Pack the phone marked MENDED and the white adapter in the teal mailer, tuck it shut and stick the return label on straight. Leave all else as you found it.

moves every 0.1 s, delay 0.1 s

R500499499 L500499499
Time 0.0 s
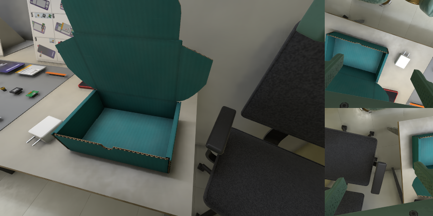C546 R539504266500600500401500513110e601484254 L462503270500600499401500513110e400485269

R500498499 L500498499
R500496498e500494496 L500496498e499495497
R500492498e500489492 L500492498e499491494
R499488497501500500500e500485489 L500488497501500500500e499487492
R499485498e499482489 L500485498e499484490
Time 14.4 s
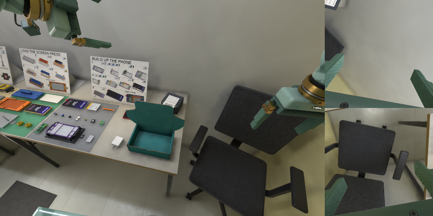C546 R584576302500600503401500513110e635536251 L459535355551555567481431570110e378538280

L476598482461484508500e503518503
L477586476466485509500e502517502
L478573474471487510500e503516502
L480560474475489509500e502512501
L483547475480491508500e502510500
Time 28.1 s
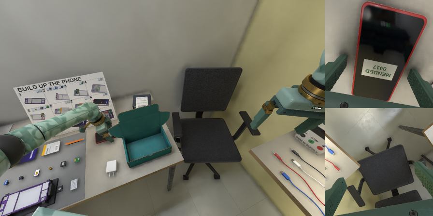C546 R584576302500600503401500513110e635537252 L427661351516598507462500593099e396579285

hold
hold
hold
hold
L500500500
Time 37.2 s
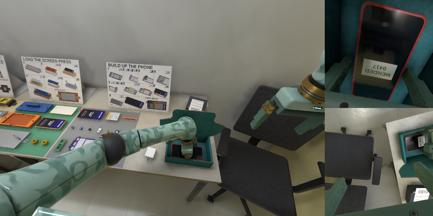C546 R584576302500600503401500513110e635537252 L536660322517598498513500599083e463588292

hold
hold
L499492500
L499483500
L500471499
L500462499500499500500
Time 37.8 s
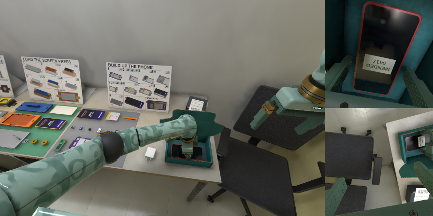C546 R584576302500600503401500513110e635537252 L536653322517598498513499599083e461587294

L497459498499497501500
L492462497499493501500
L479475495497483503500
L466488493496474504497
L457497494495469504500
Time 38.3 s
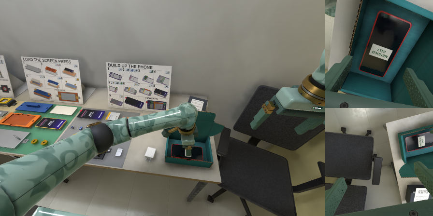C546 R584576302500600503401500513110e635537252 L527637320515599499489502599080e450584299

L453500496495467504500
L451503498496467505500
L450504499496468505500
L452506501497467505500
L455507502498467505500
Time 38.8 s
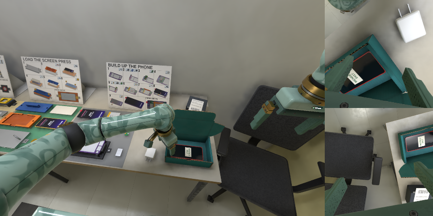C546 R584576302500600503401500513110e635537252 L502639320507600500434505575080e429583298

L460508501498467504500
L467508501498468504500
L477512500499472504500
L486516499500478503500
L493517499500488502500
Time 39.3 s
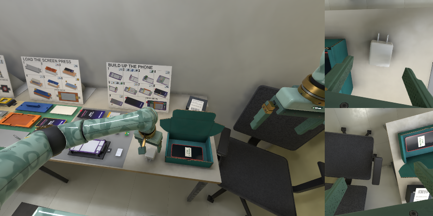C546 R584576302500600503401500513110e635537252 L487645320501600500405500530080e419583295

L498515500
L500509500500500500500
hold
hold
hold
L500504497e501506496
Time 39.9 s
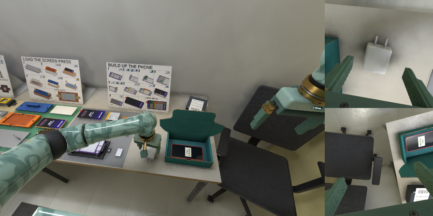C546 R584576302500600503401500513110e635537252 L486649320500600500404500527080e419585294

L501510494500501500500
L502516493500502500500
L502519494
L501519496
L500516499
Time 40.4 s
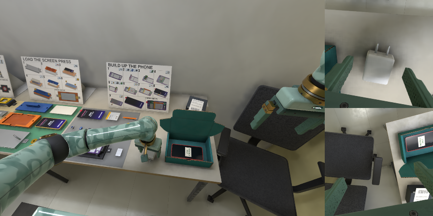C546 R584576302500600503401500513110e635537252 L487656317500600500404500529080e421590291

L500509499
L500503499
hold
hold
L499499500500500500494
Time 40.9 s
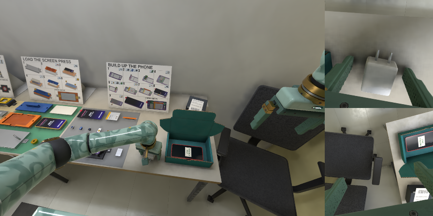C546 R584576302500600503401500513110e635537252 L487660317500600500404500529080e421591290

hold
L500500500500500500494
L500500500
L500500500500500500494
hold
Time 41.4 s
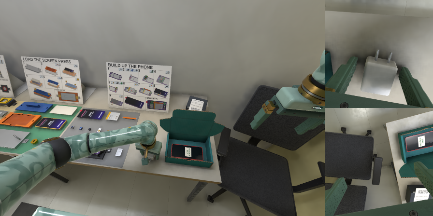C546 R584576302500600503401500513110e635537252 L487660317500600500404500529063e421591290

L500499500500500500494
hold
L500499499500500500494
hold
L500500500500500500494
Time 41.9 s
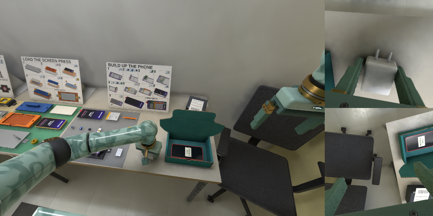C546 R584576302500600503401500513110e635537252 L487659317500600500404500529051e421591290

hold
L500500500500500500494
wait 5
L499501500
hold
hold
R499504504500495502495 L500494500
R498510508501489505483 L501485500
R498518514502480509500 L506469503
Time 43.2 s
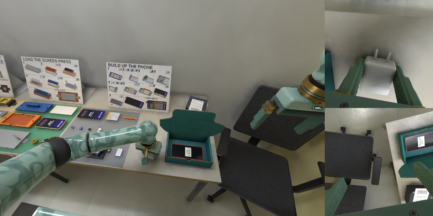C546 R584577303498600503400498508094e635539252 L487658317500600500404500529045e421590291

R497523518504473512487 L514457504
R497526521506470514500 L530456505500500500500
R496527523508469514487 L544462503
R497527523511470514500 L556475499
R497527523513470514487 L561488496500499500500
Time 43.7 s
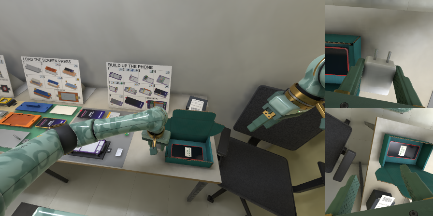C546 R582590313473596504412477457067e634552250 L501638319500600500404500529045e435582301

R497527523514471513500 L563496493
R496526523516471513490 L560499492
R496526522518472513500 L546499494
R496526522519474513500 L530499496
R496525522520475513500 L514500498
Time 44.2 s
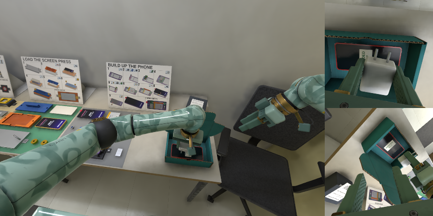C546 R580605326446584507455478414044e628566253 L530637317499600500404499528045e461579300

R496523521520477512500 L504500499
R497519517517483509500
R498512511512489505500
R499506505506495503500
R499501501502499501500
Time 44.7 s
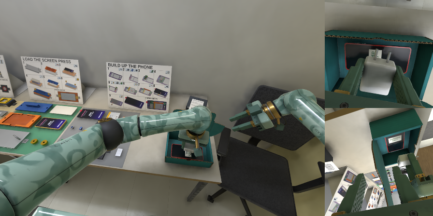C546 R578615334430571508487499401044e621575257 L533637316500600500404500528045e462579300

hold
hold
hold
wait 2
R500498500
hold
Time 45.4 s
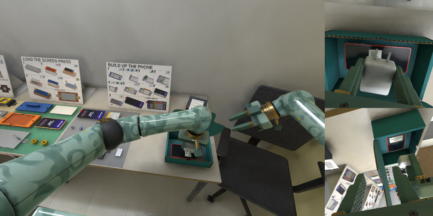C546 R578615334430571509487500401044e621575257 L533637316500600500404500528045e462579300

hold
hold
L500503503
L501509507
L502517511
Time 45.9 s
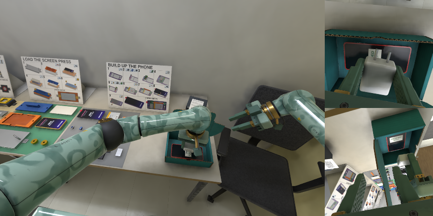C546 R578615334430571509487500401044e621575257 L533639318500600500404500528045e463580299

L503524512
L502530509
L501531504
L500525501
L500517500
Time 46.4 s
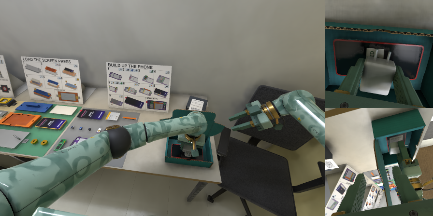C546 R578615334430571509487500401044e621575257 L534653322500600500404500528045e468583295

L499511499
L500506499
L500502500
L500501500500499500516
hold
